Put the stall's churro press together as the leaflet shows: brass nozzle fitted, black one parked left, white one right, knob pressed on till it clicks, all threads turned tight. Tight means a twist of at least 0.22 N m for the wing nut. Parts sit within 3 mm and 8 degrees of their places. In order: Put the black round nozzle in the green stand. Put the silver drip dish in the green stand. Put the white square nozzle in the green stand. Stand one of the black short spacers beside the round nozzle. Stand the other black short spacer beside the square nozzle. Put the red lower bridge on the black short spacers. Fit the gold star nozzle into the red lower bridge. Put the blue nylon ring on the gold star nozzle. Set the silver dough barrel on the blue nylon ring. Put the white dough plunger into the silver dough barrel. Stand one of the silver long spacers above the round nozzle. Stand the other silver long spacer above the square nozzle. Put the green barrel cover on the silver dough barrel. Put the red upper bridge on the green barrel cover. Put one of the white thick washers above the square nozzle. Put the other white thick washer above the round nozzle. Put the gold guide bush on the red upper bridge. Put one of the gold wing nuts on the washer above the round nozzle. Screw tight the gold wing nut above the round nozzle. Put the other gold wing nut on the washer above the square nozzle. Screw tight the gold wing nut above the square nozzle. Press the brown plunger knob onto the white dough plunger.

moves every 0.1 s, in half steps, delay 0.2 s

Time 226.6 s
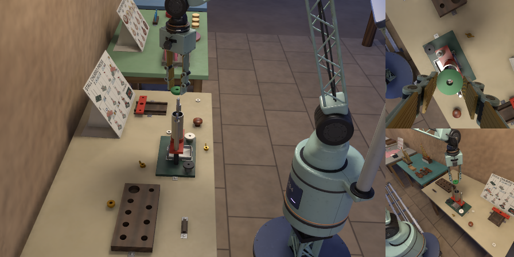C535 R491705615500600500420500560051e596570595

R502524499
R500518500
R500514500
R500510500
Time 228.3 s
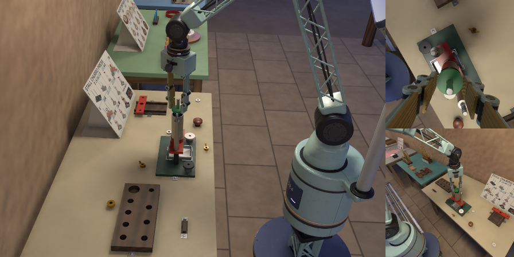C535 R492729617500600500420500560051e585574598

R500514500
R500512500
hold
hold
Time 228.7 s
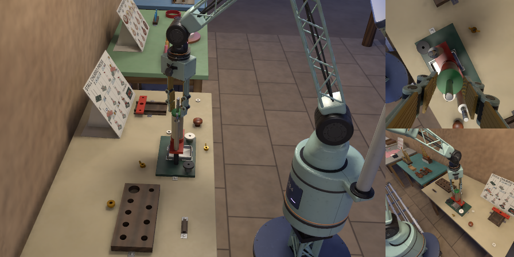C535 R492732617500600500420500560051e583575599

R500502500500500500514
hold
hold
hold
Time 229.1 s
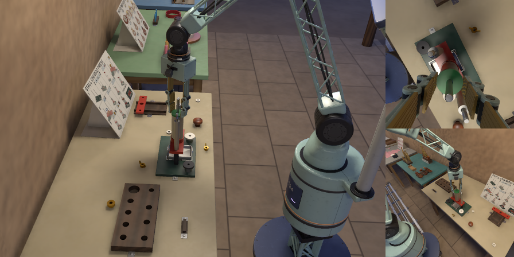C535 R492733617500600500420500560051e583575599

hold
hold
R500496500
R500486500
R500472500
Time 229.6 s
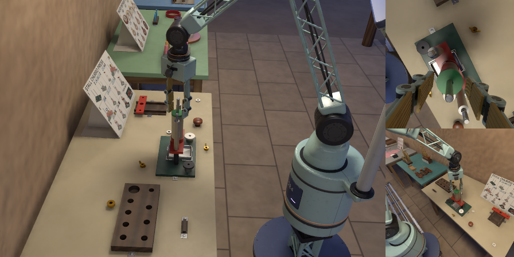C535 R492733617500600500420500560065e582575599

R499444502
R497422505500498500493
R495404512
R491406519499496498500
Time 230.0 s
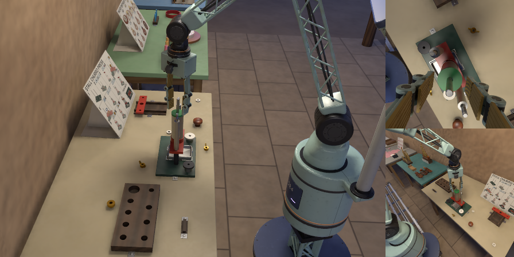C535 R492727617500600500420500560065e586573598

R482426537499494498500
R472456554499490498500
R462494574499488498500
R457522586500486500500
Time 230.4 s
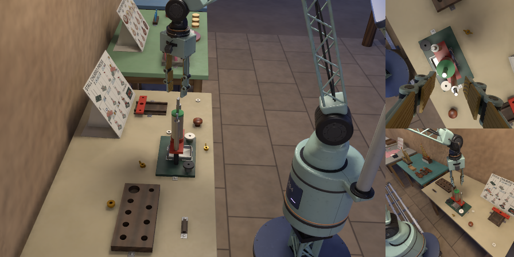C535 R490708621499600500418499557058e593571598

R456544590502486499500
R456556590502486501500
R455564587502486501500
R459568585502486501500
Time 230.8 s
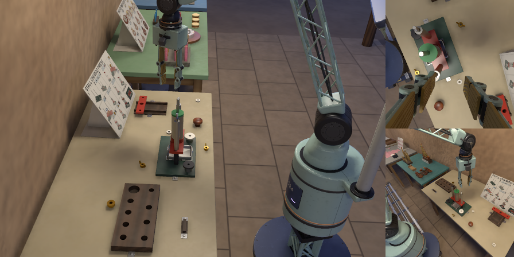C535 R482710638500600499413501549058e583575606

R459568585505486503500
R461568585505486503500
R459568585505486503500
R458570584503484503500
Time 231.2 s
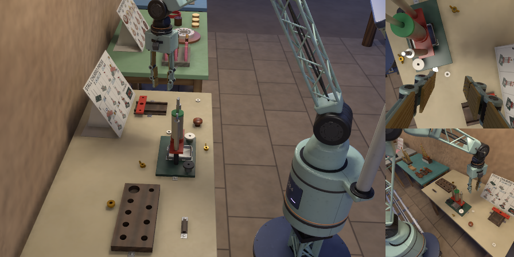C535 R473724655501600498408502539058e569584617

R459570585503484503500
R459568585503486503500
R459568585503486503500
R458568584503486503500
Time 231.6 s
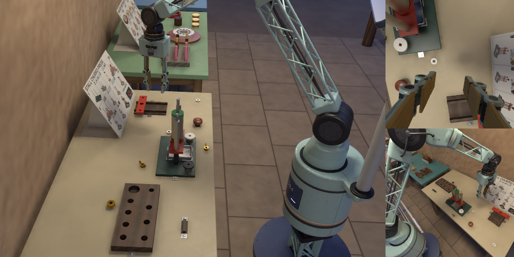C535 R464737673502600498404502529058e556596629

R459568585506486505500
R458570584506486505500
R460568583503486503500
R460568583503486503500
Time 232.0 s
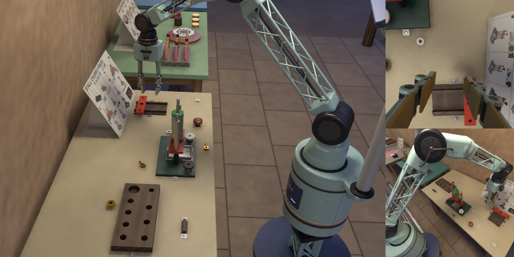C535 R456751690502600498402502519058e545610642

R462566580503488503500
R466560573504488505500
R470550561504490505500
R478538546506492505500
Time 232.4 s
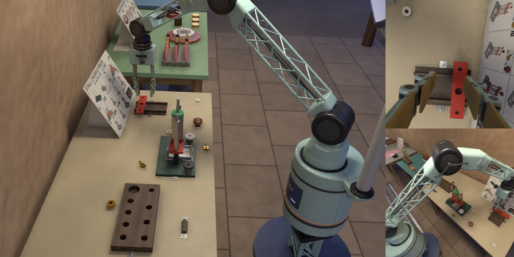C535 R447764707502600498400502509058e536626654

R485526532
R491518519503498503500
R495508510
hold
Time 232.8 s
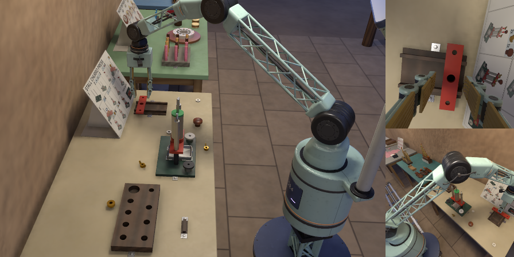C535 R443773717501600499400501503058e531636660

hold
hold
R500510500
R500520500
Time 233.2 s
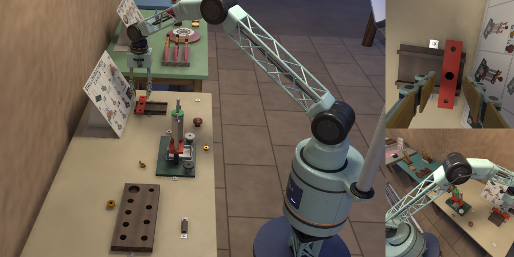C535 R442774718500600500400500503058e531637661

R500536500
R500544500
R500544500
R501536498
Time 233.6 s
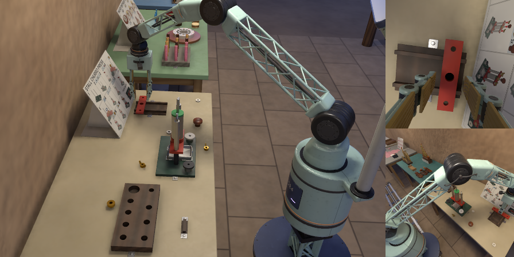C535 R442777718500600500400500503058e530639661

R501524498
R500516500
hold
hold
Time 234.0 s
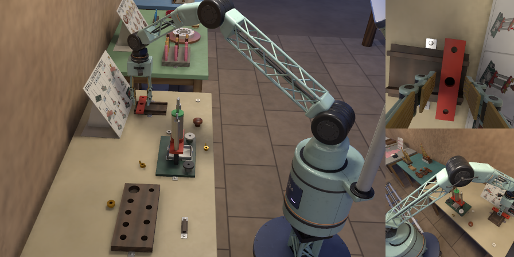C535 R442785718500600500400500503058e528642662

hold
hold
R500502500500500500460
R500500500500500500460
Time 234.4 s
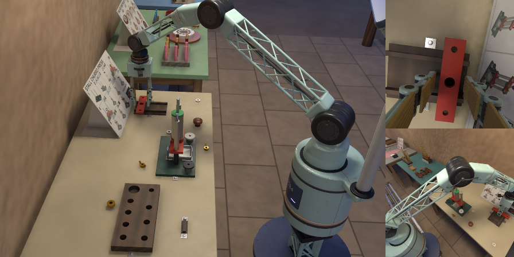C535 R442786718500600500400500503058e528643663

R500500500500500500460
R500500500500500500460
R500500500500500500490
R500500500500500500490
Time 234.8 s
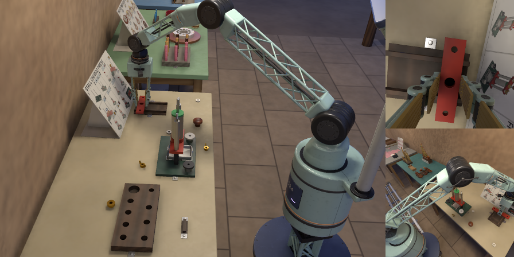C535 R442786718500600500400500503040e528643663

R500498500500500500490
R500488500
R501472496
R508446485
R514428471
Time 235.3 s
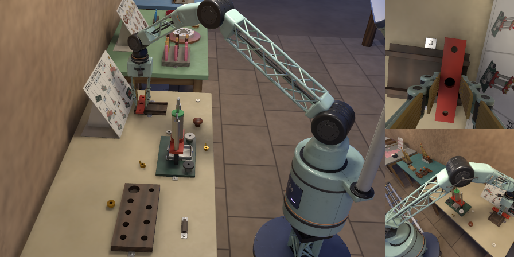C535 R442785718500600500400500503039e528642662

R524418453
R532420438
R537424428
R537428422
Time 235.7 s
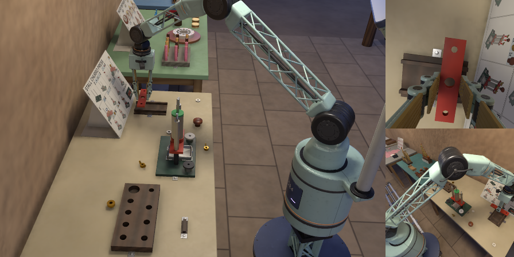C535 R447769709498600501400498503039e536626654

R538432420
R539430421
R539430421
R539430421
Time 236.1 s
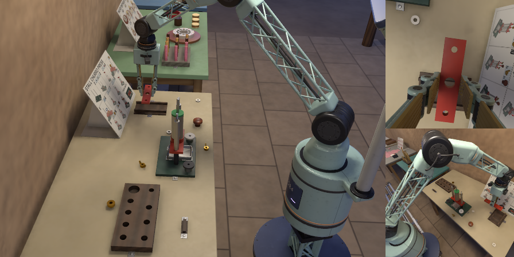C535 R454756695498600501400498503039e543613645

R539430421
R537430422
R538432424
R539432421
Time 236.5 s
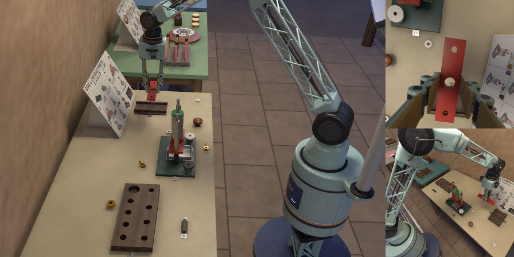C535 R462741678498600501400498503039e553599633

R539430421
R539430421
R537430422
R539432421
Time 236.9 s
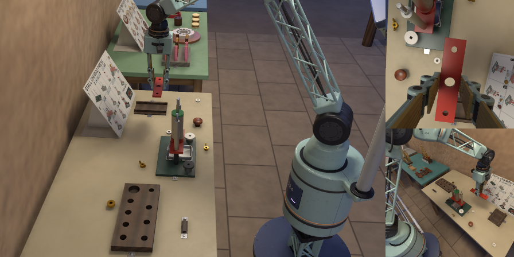C535 R470727662498600501400498503039e565588622

R541432421
R540438419
R541446415
R544458410
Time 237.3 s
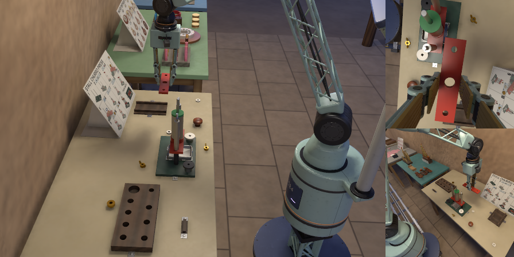C535 R478713646498600501400498503039e578578611

R544476410497498497500
R541494415
R534510431
R526516448
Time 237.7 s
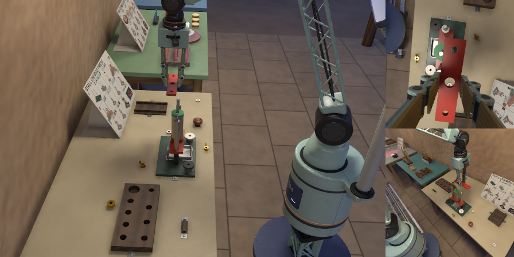C535 R487706627499600502400498502039e591572601

R517516466
R509514481
R502508493
hold
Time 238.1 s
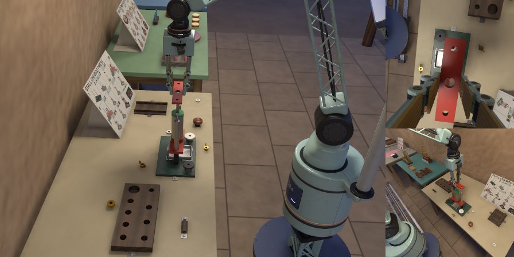C535 R492709617499600501400499502039e595570596

R500500500
hold
hold
R500508500
R500520500
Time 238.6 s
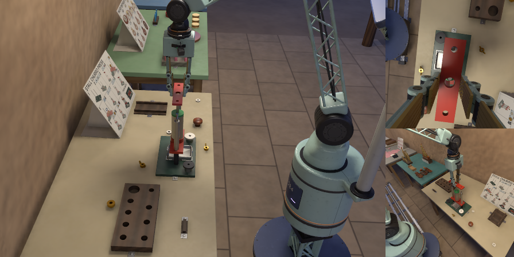C535 R492710617500600500400500502039e595570596

R500536500
R500544500
R499540498
R502530499
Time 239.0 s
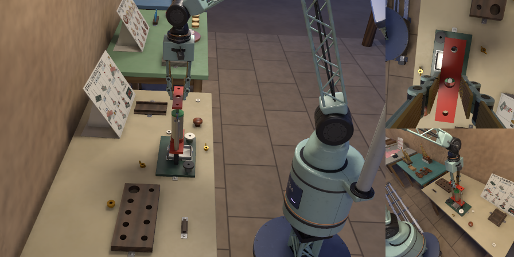C535 R492715617500600500400500502039e593571597

R502520499502502501500
R500514500
R500512500500500500500
R500510500
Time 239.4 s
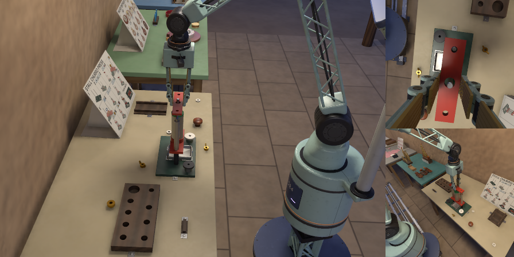C535 R492721617500600501400500503039e589572597

R500506500
R500500500
hold
hold
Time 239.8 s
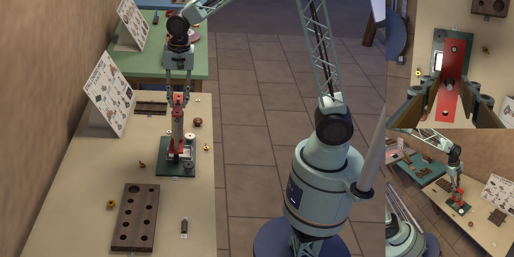C535 R492723617500600500400500503039e588573598

R500510500
R500520500
R500530500
R500528500
R500524500
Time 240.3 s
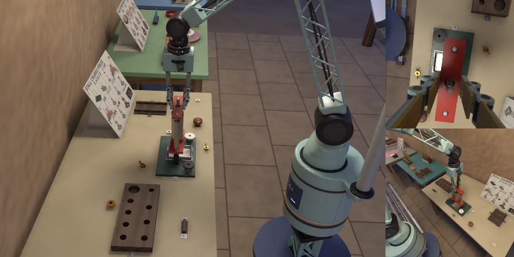C535 R492726617500600500400500503039e587573598

R500516500
hold
R500502500
hold
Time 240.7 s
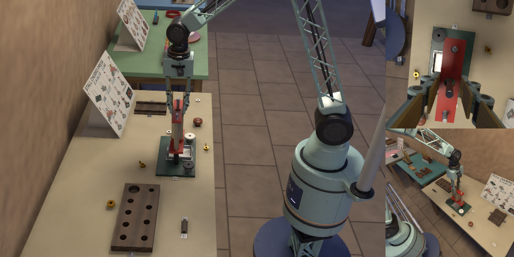C535 R492731617500600500400500503039e584574598

hold
R500500500502500499512
hold
hold
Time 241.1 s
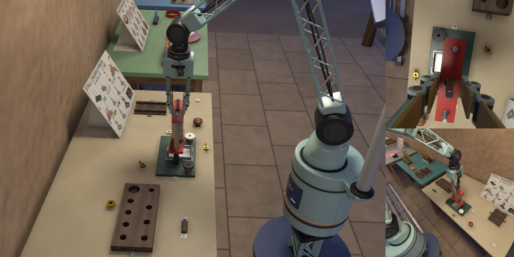C535 R492731617500600500400500503039e584574599

R500500500500500500500
hold
hold
R500498500
R500488500
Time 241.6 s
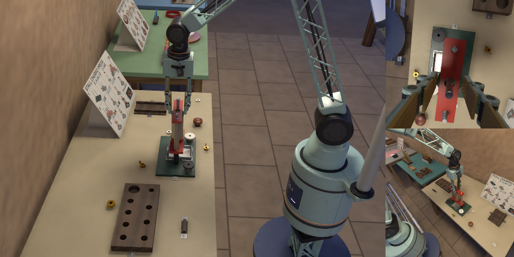C535 R492731617500600500400500503052e584574598

R500470500
R500440500
R501416502
R501408504
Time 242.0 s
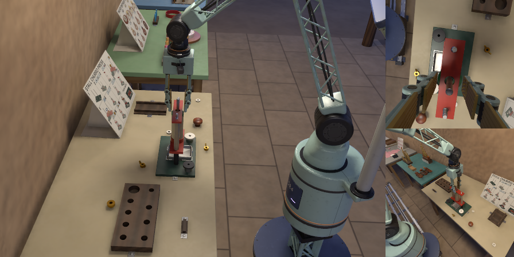C535 R492725617500600501400500503052e588573598

R503416510499500498496
R506442527499500498500
R510470547
R514504573
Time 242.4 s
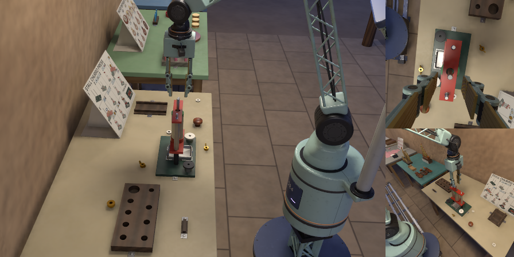C535 R492708618499600501400499503048e595570596

R519526590
R520544601
R522552600
R520558601
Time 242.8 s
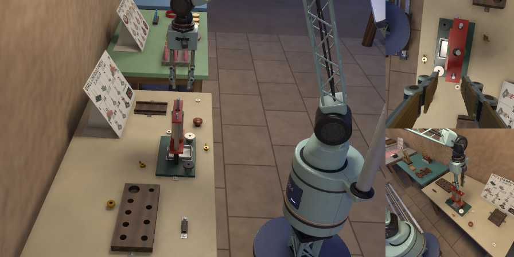C535 R496710634500600499400500503048e596570601

R521560598
R521562596
R521562596
R521564596
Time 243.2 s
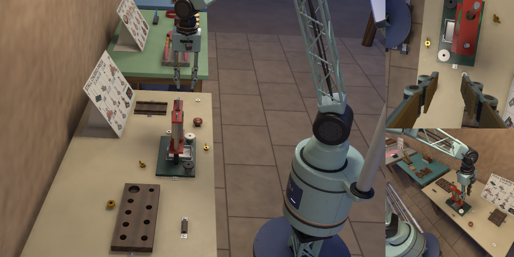C535 R500722655500600498400500503048e591573612

R521564596
R521564598
R521564596
R519564597
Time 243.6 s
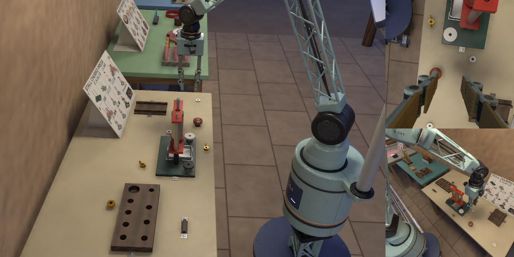C535 R504735675500600498400500503048e584578624

R521564596
R521564598
R521564596
R519564597504500501500
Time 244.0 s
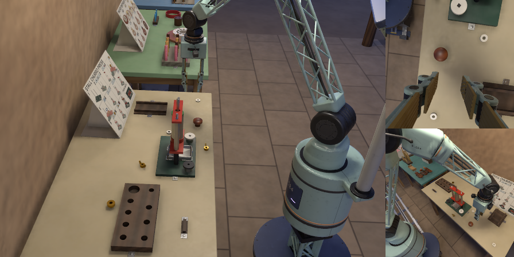C535 R508748695500600498400500503048e579586639

R519564597
R521564596
R521564596
R519562592
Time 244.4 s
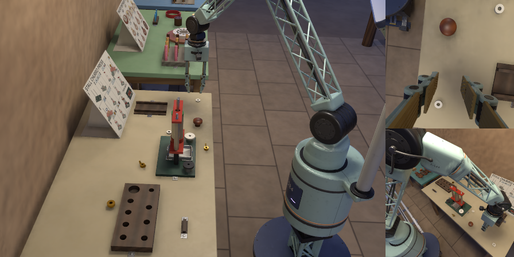C535 R513762715500600498400500503048e575595654

R518558587
R516548573
R512538559
R508526539
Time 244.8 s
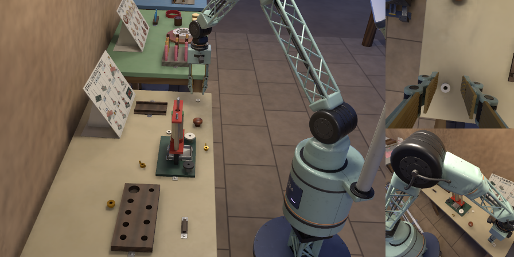C535 R517774734500600498400500503048e572606670

R503516524
R503508510
R501504504
hold
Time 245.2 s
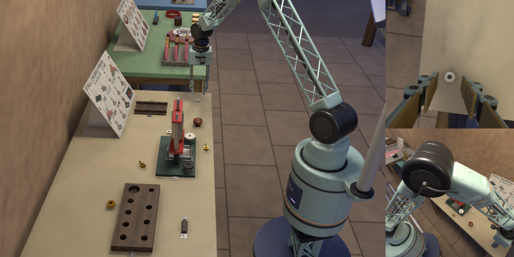C535 R518779741500600499400500503048e572611677

hold
R498508499
R498520501
R500536500
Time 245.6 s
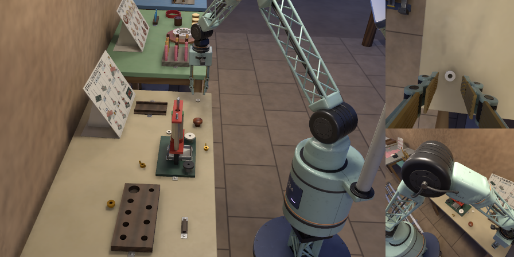C535 R518779741500600500400500503048e572611677

R500544500
R498542501
R500534500
R500524500
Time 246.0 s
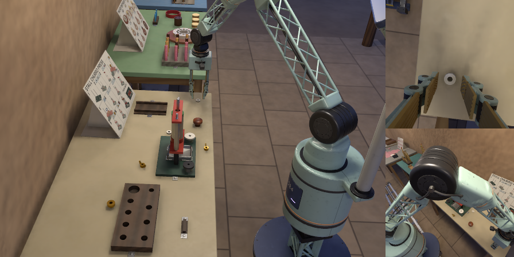C535 R518788741500600500400500503048e569616680

R500514500
R500508500
hold
hold
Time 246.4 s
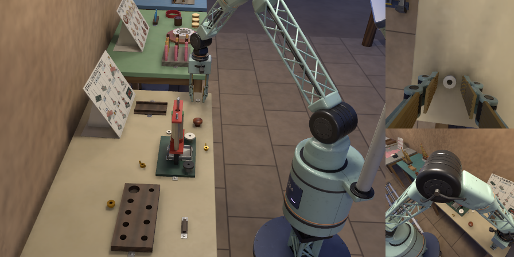C535 R518791741500600500400500503048e568618681

R500502500500500500490
R500502500500500500490
R500502500500500500490
R500500500500500500462
hold
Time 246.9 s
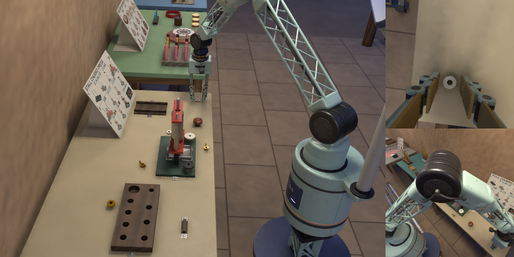C535 R518791741500600500400500503038e568618681

hold
hold
hold
R500494500
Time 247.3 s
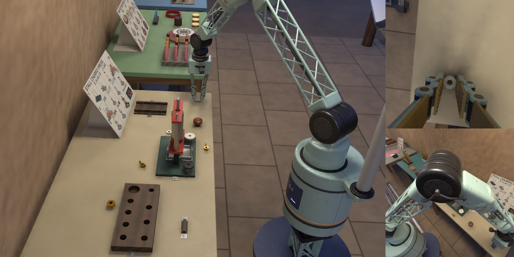C535 R518791741500600500400500503023e568618681

R499482498
R497460489
R494436473
R489422451
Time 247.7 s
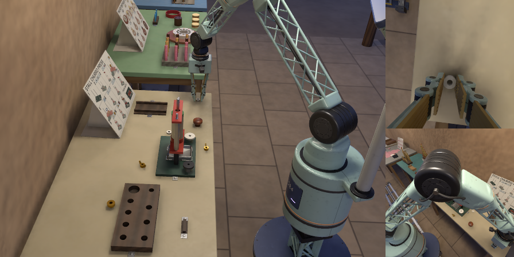C535 R518789741500600500400500503023e568617681

R483424430
R478430415
R479434408
R478436406
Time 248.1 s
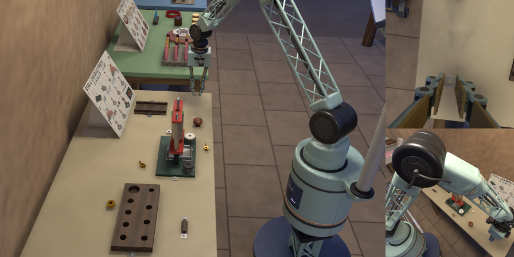C535 R515772727499600502400499503023e572603665

R476438407
R478438406
R478438406
R478438406
